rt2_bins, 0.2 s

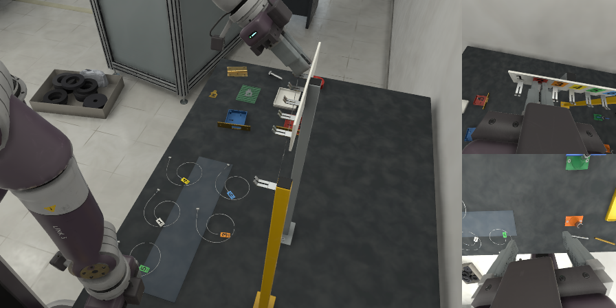R 347 -49 182, 0 0 -100, 0 -100 0, 94. L 609 331 474, 74 -12 -67, -16 -99 0, 7. Camera 571 -275 880, -10 67 -74, 99 15 0

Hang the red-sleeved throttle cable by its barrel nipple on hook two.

0 128 128 128 128 128 128 0 129 128 126 128 128 128 239
